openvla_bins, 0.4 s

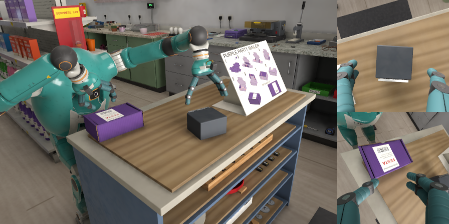R -238 -37 922, 25 49 84, 88 -48 2, 60, tips 0 -39 145, 12 38 146, -12 37 147. L 148 -56 992, 16 97 18, -91 22 -36, 126, tips 0 83 141, 12 -82 142, -12 -82 142. Base. Camera 513, -5 -91 -41

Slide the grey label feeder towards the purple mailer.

128 128 128 128 128 128 122 128 128 128 128 128 128 128 128 128 127 161 140 128 126 127 255 128 128 128 128 128 128 128 128 128 128 128 128
